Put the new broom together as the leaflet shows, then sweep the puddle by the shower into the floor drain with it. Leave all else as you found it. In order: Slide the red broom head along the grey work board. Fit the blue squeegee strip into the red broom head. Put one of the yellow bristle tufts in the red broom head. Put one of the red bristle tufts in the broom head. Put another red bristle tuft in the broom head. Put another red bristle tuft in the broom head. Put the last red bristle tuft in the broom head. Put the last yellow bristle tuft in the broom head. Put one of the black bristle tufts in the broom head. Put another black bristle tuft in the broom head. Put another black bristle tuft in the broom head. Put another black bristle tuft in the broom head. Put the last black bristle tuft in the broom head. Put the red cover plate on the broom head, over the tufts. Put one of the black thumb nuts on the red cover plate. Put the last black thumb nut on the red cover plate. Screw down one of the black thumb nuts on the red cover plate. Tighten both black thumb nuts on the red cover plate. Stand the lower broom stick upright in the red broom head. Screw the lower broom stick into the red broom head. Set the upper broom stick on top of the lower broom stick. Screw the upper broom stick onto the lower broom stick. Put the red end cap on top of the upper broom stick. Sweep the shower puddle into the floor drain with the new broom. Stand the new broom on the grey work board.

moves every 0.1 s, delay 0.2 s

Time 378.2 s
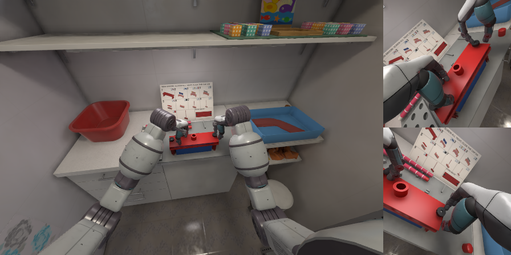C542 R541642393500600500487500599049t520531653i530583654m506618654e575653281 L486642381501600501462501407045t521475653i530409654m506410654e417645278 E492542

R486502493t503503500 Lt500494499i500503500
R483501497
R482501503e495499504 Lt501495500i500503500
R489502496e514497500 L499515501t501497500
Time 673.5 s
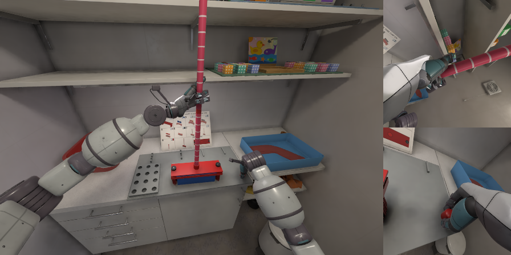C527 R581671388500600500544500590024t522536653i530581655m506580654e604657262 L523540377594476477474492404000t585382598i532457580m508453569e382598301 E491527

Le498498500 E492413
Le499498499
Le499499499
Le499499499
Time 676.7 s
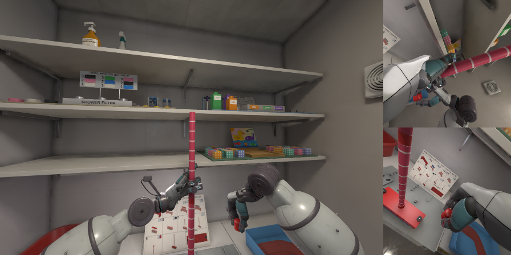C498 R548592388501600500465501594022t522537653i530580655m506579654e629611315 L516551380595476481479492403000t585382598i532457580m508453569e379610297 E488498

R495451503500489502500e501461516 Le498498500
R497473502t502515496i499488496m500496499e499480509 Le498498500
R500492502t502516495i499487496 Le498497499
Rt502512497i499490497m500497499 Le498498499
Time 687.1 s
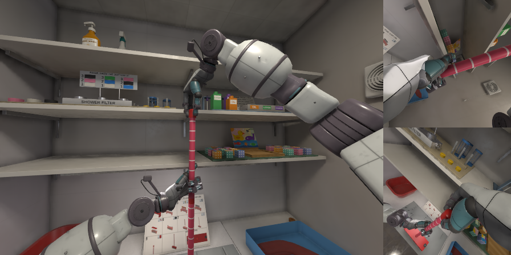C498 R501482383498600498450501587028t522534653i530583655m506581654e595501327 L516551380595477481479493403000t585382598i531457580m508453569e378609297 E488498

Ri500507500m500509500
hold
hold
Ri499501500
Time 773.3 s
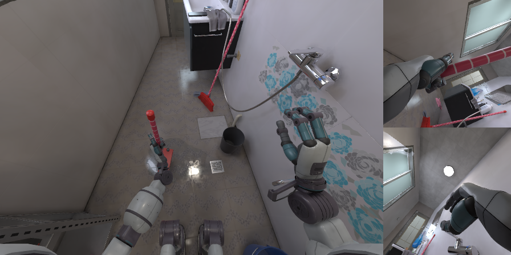C558 R573581304487500599495400500037t522530653i529586654m506587654e605617141 L460675344547474584588502452000t584382598i531456579m508453568e422651190 E500558

Le495500502
Le483498508
Le472496514
Le462494520
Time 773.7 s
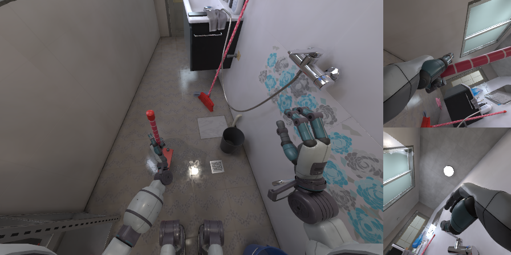C558 R572581304487500599495400500037t522530653i529586654m506587654e605617141 L460675344547474584588502452000t584382598i531456579m508453568e422651191 E500558

Le450491529
Le449491529
Le449491529
Le449491529
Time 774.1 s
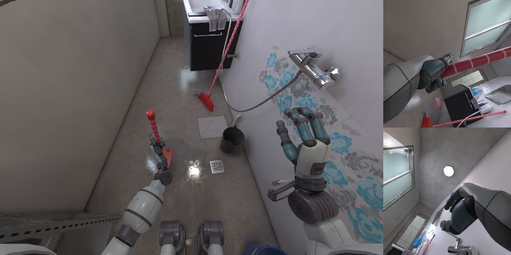C558 R572581304487500599495400500037t522530653i529586654m506587654e605617141 L460675344547474584588502452000t584382598i531456579m508453568e422651191 E500558

Le449491528
Le404477568
Le406471579
L496502500e440475560
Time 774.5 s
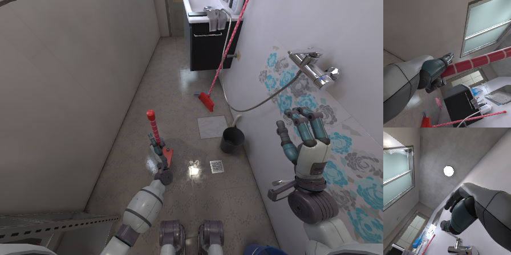C558 R572581304487500599495400500037t522530653i529586654m506587654e605617141 L460675344547473584588502452000t584382598i531456579m508453568e416650194 E500558

Le459479549
Le469482542
Le477485535
Le471480548
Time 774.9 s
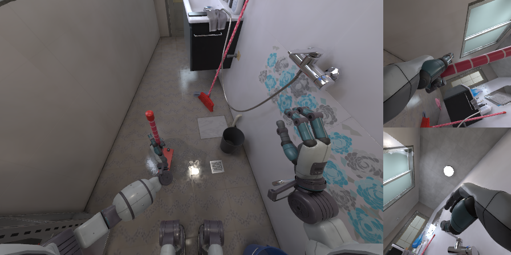C558 R572581304488500599495400500037t522530653i529586654m506587654e605617141 L460675345546473584588502452000t584382598i531456579m508453568e392642216 E500558

Le471479550
L499499500e471479550
Le459465585
L495499502e465465579
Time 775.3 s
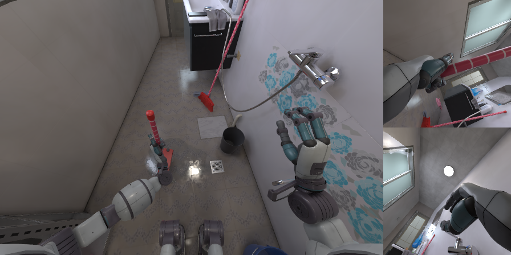C558 R573581304487500599495400500037t522530653i529586654m506587654e605617141 L460675344547474584588502452000t584382598i531456579m508453568e392642216 E500558

L488501497e473472553
L472497498498499503500e473475529
L457500493e472480500
L448498491498499503500e470479490
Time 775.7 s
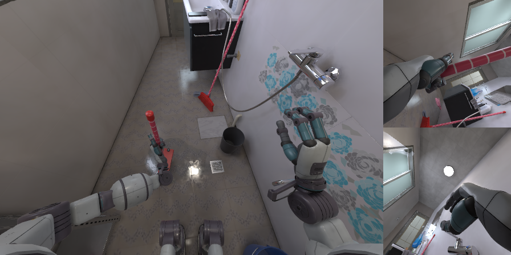C558 R572581304488500599495400500037t522530653i529586654m506587654e605617141 L459675344547473584588502452000t584382598i531456579m508453568e381632238 E500558

L441498490498498503500e467476488
L441498491498498503500e469476488
L500498500498500502500
hold
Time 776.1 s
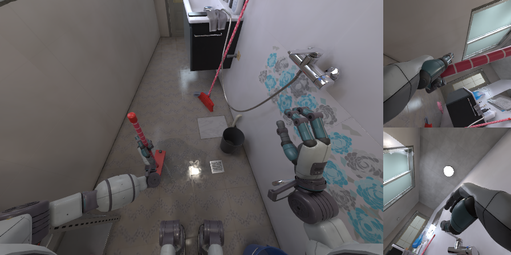C558 R572581304487500599495400500037t522530653i529586654m506587654e605617141 L440675341545474585589502454000t584382598i531456579m508453568e370624236 E500558

hold
hold
L499499500
hold
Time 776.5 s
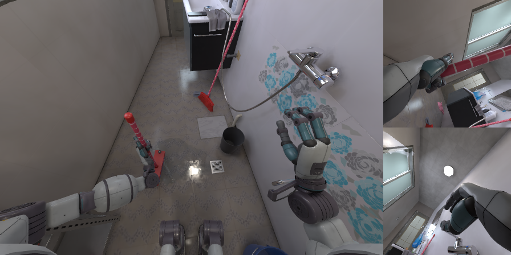C558 R572581304487500599495400500037t522530653i529586654m506587654e605617141 L440675341545474585589502454000t584382598i531456579m508453568e369624236 E500558

hold
R499499499
hold
hold
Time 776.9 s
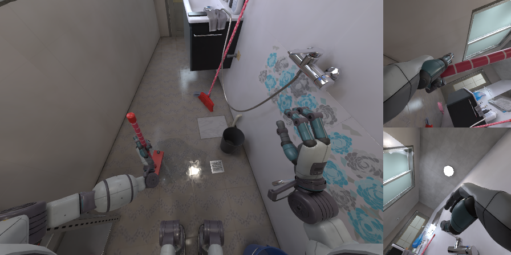C558 R572581304487500599495400500037t522530653i529586654m506587654e605617141 L440675341545474586589502454000t584382598i531456579m508453568e369624236 E500558

hold
hold
hold
hold
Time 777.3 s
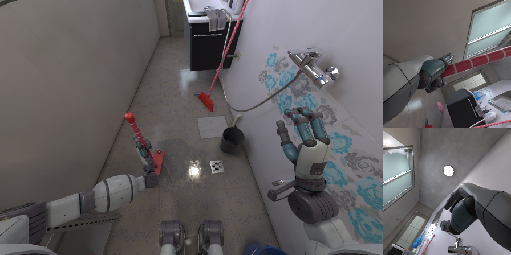C558 R572581304487500599495400500037t522530653i529586654m506587654e605617141 L440675341545474586589501454000t584382598i531456579m508453568e369624236 E500558

hold
hold
hold
hold
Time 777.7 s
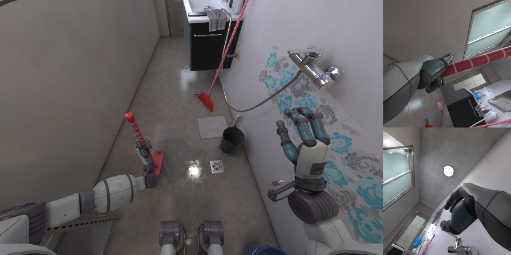C558 R572581304487500599495400500037t522530653i529586654m506587654e605617141 L440675341545474586589501454000t584382598i531456579m508453568e369624236 E500558

hold
hold
hold
hold
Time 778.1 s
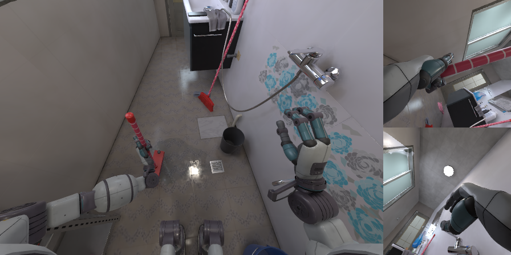C558 R572581304487500599495400500037t522530653i529586654m506587654e605617141 L440675341545474586589502454000t584382598i531456579m508453568e369624236 E500558

hold
hold
hold
L511498502
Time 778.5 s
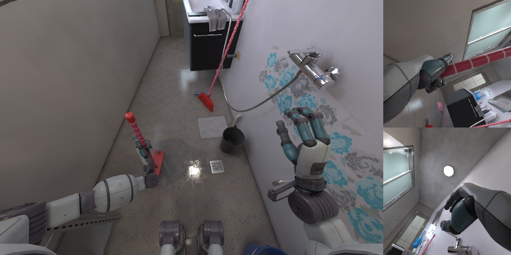C558 R572581304487500599495400500037t522530653i529586654m506587654e605617141 L440675341545474586589501454000t584382598i531456579m508453568e369624236 E500558

L523498504499501502500
L533498506
L535498506499501502500e518512510
L534498506498502502500e517510510
